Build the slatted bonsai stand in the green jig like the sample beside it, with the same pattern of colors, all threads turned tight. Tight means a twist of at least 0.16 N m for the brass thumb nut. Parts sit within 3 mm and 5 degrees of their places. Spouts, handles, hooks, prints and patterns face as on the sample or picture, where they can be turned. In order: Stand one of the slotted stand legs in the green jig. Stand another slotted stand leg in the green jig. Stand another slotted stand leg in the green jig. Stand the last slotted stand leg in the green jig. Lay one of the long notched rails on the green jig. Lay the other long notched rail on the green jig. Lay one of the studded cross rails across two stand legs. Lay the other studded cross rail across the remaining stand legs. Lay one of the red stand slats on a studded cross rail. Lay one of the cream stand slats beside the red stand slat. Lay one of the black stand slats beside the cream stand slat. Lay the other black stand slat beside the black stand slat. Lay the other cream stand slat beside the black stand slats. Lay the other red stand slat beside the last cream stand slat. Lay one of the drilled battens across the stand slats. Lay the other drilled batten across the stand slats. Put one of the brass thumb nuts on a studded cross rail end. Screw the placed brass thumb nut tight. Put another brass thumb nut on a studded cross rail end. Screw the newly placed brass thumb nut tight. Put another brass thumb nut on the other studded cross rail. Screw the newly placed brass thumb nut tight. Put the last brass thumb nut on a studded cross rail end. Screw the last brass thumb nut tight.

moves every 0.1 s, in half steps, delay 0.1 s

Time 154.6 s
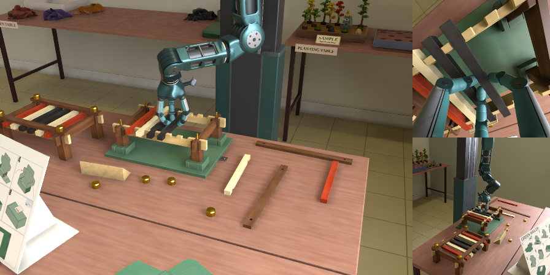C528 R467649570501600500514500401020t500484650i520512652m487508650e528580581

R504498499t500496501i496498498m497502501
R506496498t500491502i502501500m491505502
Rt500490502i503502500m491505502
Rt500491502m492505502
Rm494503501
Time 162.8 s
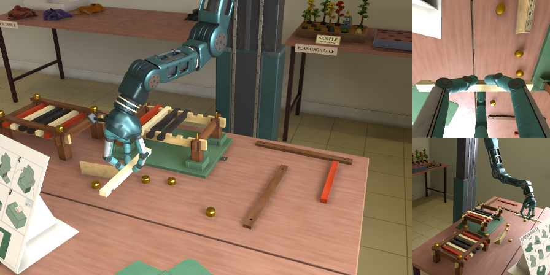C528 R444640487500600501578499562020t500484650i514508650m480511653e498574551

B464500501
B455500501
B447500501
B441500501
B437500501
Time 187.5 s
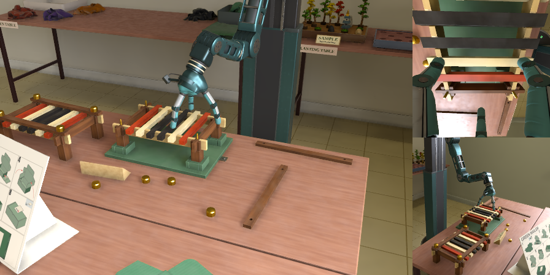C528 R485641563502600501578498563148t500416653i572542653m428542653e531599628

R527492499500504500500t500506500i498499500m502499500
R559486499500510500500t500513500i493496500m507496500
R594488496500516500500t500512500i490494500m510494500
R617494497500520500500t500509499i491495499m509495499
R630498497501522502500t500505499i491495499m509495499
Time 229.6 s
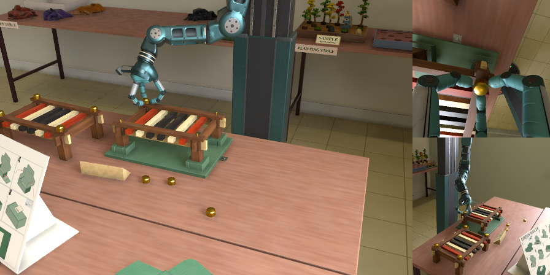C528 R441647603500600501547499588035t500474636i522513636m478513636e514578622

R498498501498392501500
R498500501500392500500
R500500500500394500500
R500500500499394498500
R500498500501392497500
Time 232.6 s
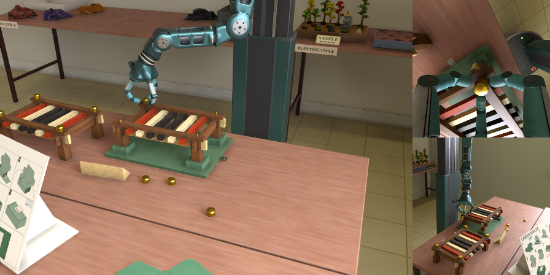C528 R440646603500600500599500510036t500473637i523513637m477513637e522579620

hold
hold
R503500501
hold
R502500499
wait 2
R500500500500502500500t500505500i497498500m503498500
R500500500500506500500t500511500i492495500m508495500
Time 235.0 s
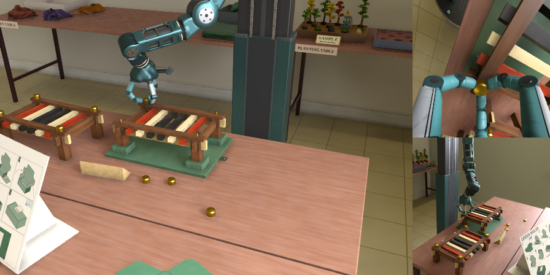C528 R441646603500600500450500414022t500481636i516509634m484509635e492567608

R503500501500606500500
R503500501500606500500
R500500500499606498500
R500500500497606499500
R502500499498608501500
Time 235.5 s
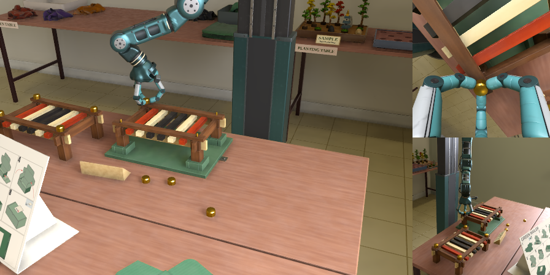C528 R441646604500600500400500496022t500481636i516509634m484509635e482560612

R502500499500608500500
R502500499500606500500
R502500499500606500500
R502500499500606500500
R502502499501606502500
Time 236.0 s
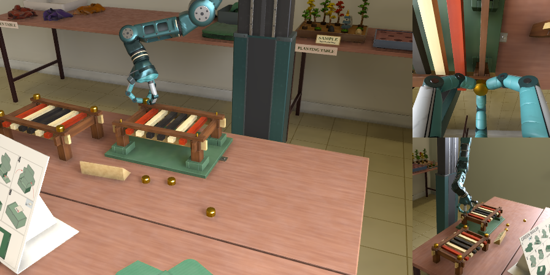C528 R441646604501600501451500587022t500481636i516509634m484509635e495570622

R502502499501608502500
R502500499501608502500
R502502499501606502500
R500502500501606502500
R500502500501608502500
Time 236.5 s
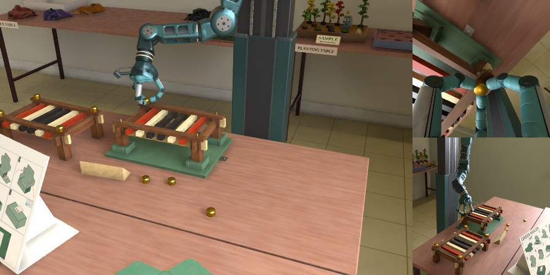C528 R441646604501600500539499592022t500481636i517510634m484509635e510577622

R502500499501602502500
R502500499503594501500
R500502500503580501500
R500502500503544503500
R500500500503514503500
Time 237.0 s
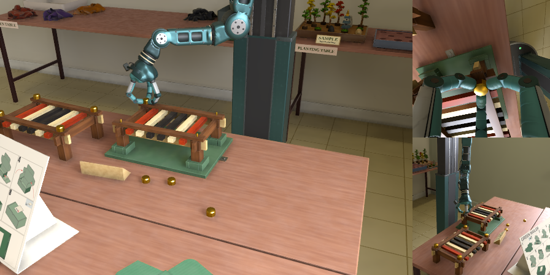C528 R441646604501600499595500531022t500481636i517510635m484509635e522579621

hold
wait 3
R498500501
hold
hold
R499500498500498500500t500505497i496497498
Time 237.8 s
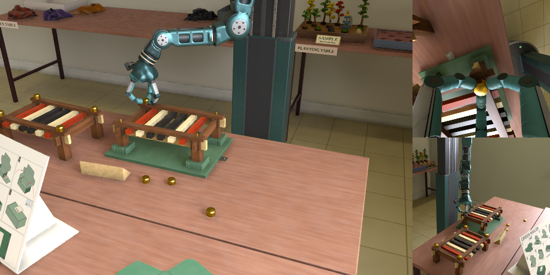C528 R441646604500600500595500530021t500481636i516510635m484509635e522579621

R499500498500494500500t500502499i498499499m502499499
R500500500500492500500t500499500i500500499m499500500
R500500500500488500500i501500500
R500500500500460500500t500498500i501501500m499501500
R500500500499428498500t500498500i502501500m498501500
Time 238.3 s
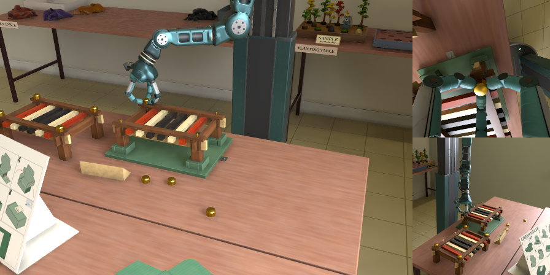C528 R441646604500600500592500540024t500479636i518510635m483510635e521579621

R500500500500410500500t500496500i503502500m496502500
R498500501500400500500t500495500i504502501m496503501
R498498501498394501500m496502501
R498498501498392501500t500498500i502501501
R498500501500392500500
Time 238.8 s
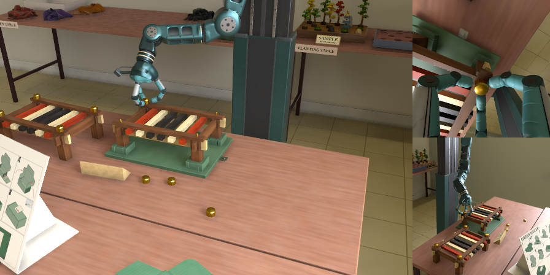C528 R441646604500600500527500596035t500473636i522512636m478513636e509576623

R498500501500392500500i501501501
R498500501500392500500
R500498500499394498500
R499498498501394497500
R499498498500394500500
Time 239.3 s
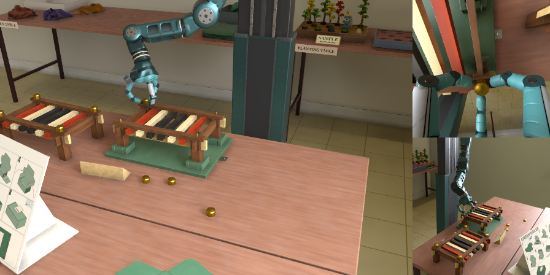C528 R441646604500600500440500580036t500473636i523513636m478513636e493569621

R499500498500394500500
R500500500500394500500
R499498498500394500500
R501498497500394500500
R502500499502394499500
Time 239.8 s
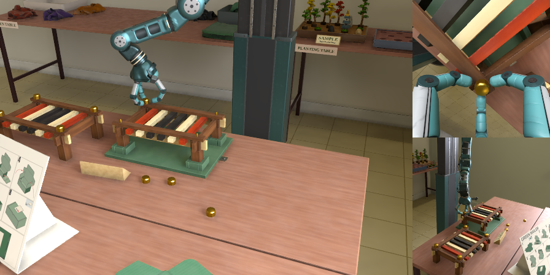C528 R440646604500600500400500493036t500473636i523513636m478513636e482560613

R502500499502394499500
R500500500500394500500
R500500500500394500500
R502500499500392500500
R502500499501394502500
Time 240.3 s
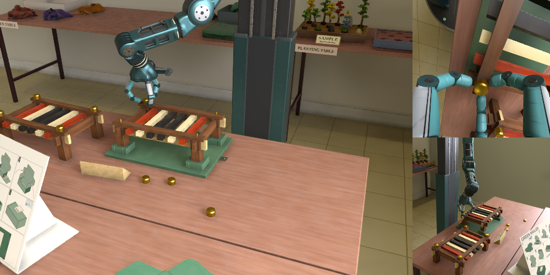C528 R440646603500600500462500408036t500473636i523513636m478513636e494568608

R502500499501394502500
R502500499500394500500
R503500501500394500500
R503500501500394500500
R501500502500394500500
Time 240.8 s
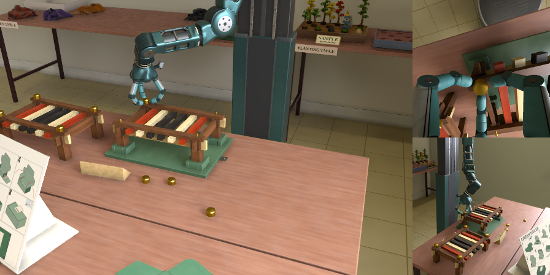C528 R441646603501600500549500413036t500473636i523513636m478513636e509575612

R500500500500394500500
R500500500499398503500
R501500502499406503500
R499500503501420502500
R498500501501454502500
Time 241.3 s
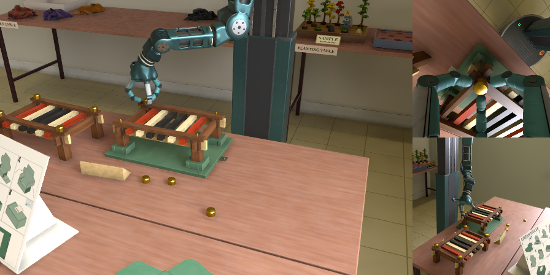C528 R441646603500600500600500497036t500473636i523513636m478513636e522579620

hold
hold
R501500502
hold
Rt500504501i497498500m503498501
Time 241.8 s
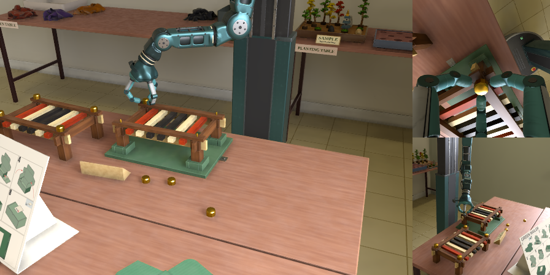C528 R440646604500600500599500510036t500473636i523513636m478513636e522579620

R502500499500504500500t500505501i496497500m504498501
R502500499499506498500t500505500m504498500
R500500500499506498500t500504500i496497500m505497500
R500500500500516500500t500499500i496497500m505497500
R502500499500548500500i496497500m505497500
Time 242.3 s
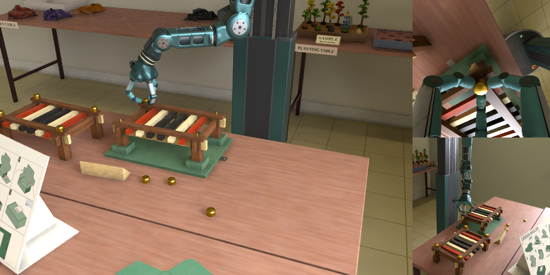C528 R441646604500600500600500503024t500478637i517510637m483510637e522579620

R502500499500576500500t500500499i500500499m501500499
R497500499500594500500t500508496i492495495m508495494
R497502499500602500500t500516490i483490486m518490485
R497500499502606499500t500522484i476486477m525485475
R498500501502608499500t500521485i477486478m525485476
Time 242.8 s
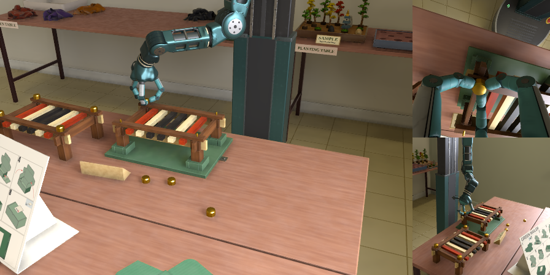C528 R441646603500600499575499434021t500479636i515508635m485509636e516578616

R498500501500608500500m525485476
R500498500500608500500m525485476
R501500502502608499500m525485476
R501500502501606497500
R501500502499606498500
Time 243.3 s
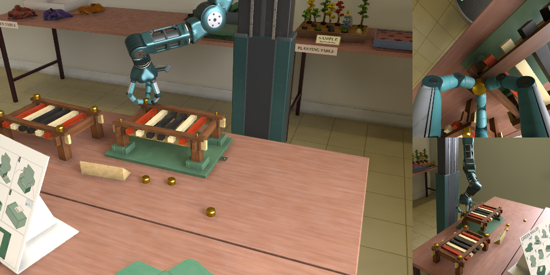C528 R440646603500600500474500404021t500479636i515508635m485509636e495568608

R501500502500606500500
R503500503500606500500
R503500501499606498500
R503500501497608499500
R504500501497608499500
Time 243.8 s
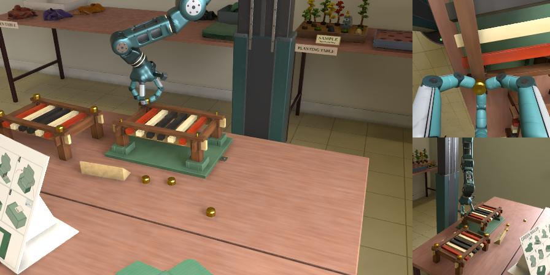C528 R440646604500600501404500471020t500479636i515508636m485509636e482560611

R504500501498606501500i477486478m524485476
R504500501498606501500i477486478m524484476
R504500499498608501500i477486478m524484476
R504502499498608501500i477486478m524484476
R504502499498608501500i477486478m524484476
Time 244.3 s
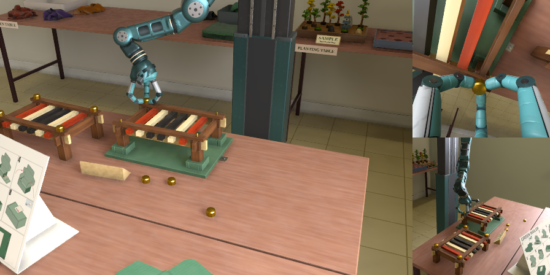C528 R440646604500600501418500557020t500479636i515508635m485509636e486564618

R503502497498608501500i477486478m524484476
R503502497499608503500i478486478m524484476
R503502497499606503500i478486479m524484476
R501502496499608503500i478486479m524484476
R501502496501608502500i478486479m524484476
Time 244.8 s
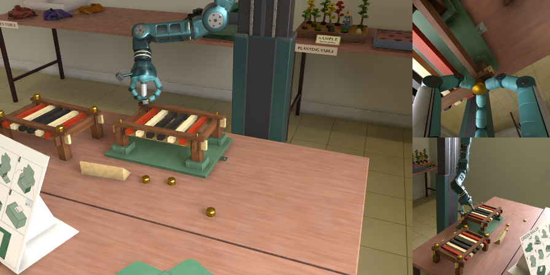C528 R441646604501600500503500600020t500479636i515508635m485509636e503574623

R501502497501608502500i478486479m524484476
R501502497501608504500i478485478m524484475
R501500497501602504500i478485479m524484476
R501500497501594504500i478485479m524484476
R499500496501572504500i478485479m524484476
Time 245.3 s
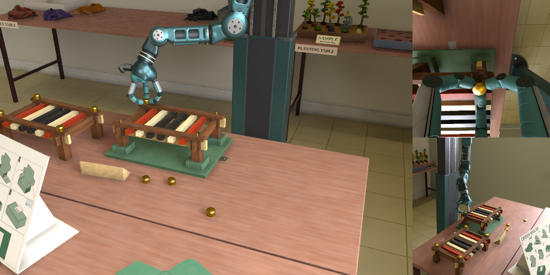C528 R441646604501600500589499546020t500479636i515508636m485509636e521579621

R497500499501538504500i478485478m524483475
R497500499i478485479m524483476
Ri478485479m524483476
Rt500521484i478485478m524483475
Rt500512492i486491489m515489488
Rt500501499i498499499m502499499
Rt500499500i501500500m499500500
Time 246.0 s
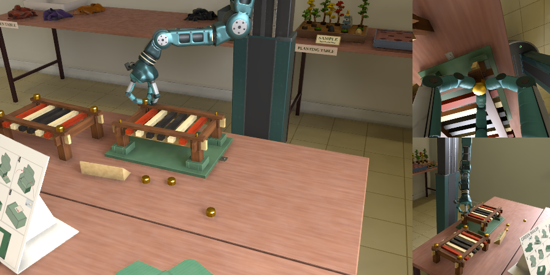C528 R441646604500600500595500531021t500478636i515509636m485509636e522579621

Rt500498500i501501500m499501500
Rt500498500i502501500m498501500
Rt500497500i502501500m498501500
Rt500495500i507504500m493504500
Rt500497500i507504500
Rt500499500i505503500m496502500
hold
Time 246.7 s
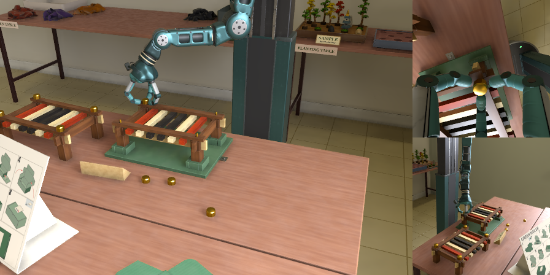C528 R441647604500600500595500530036t500473636i522513636m478513637e522579621

Rt500501500
hold
hold
Ri499500500
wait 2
R500500500499464498500
R500500500499428498500
R498498501500410500500
R498500501500400500500
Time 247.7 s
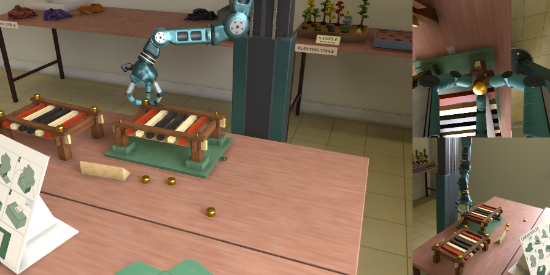C528 R441647604501600500584499554036t500474636i523513636m477513637e520579621

R498500501498394501500
R498498501498392501500
R498498501498392501500
R498500501500392500500
R500500500500392500500
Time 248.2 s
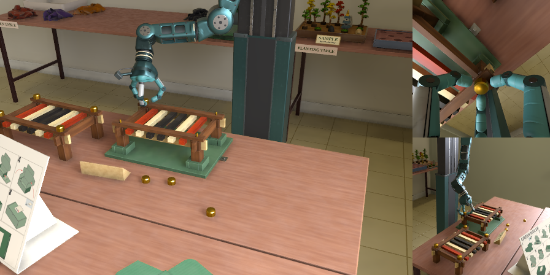C528 R441646604500600500502500600036t500474636i523513636m477513637e506575623

R499498498500392500500
R499498498500394500500
R500500500501394497500
R500500500501392497500
R499498498500392500500
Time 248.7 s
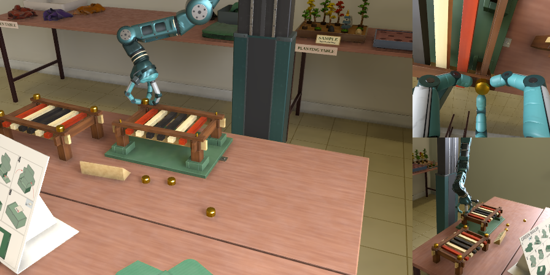C528 R441647604500600500416500555036t500474636i523513636m477513637e488565619

R499498498500394500500
R501500497500394500500
R501500497500392500500
R502500499500392500500
R500498500500392500500
